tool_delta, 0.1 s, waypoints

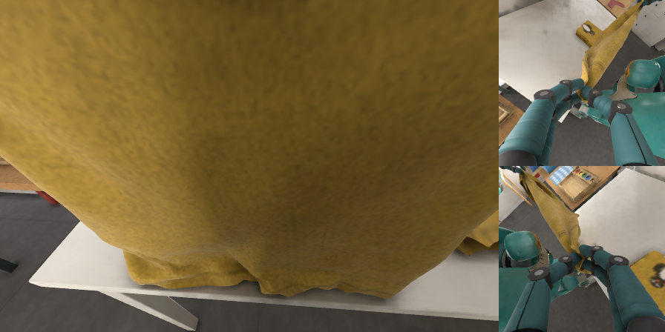R 219 -110 106, -70 69 20, 54 32 78, 0, tips 0 -10 146, 12 3 147, -12 3 146. L -226 -113 127, 70 70 13, 45 -30 -84, 0, tips 0 7 146, 12 -5 147, -12 -5 147. Base. Head 3 42. Camera 261, 0 67 74, 100 0 0

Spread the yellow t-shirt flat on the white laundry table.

R505519511497498502501t500526485i500479488m500481490 L504480510503499498501t500473484i500522488m500521489 B501500500
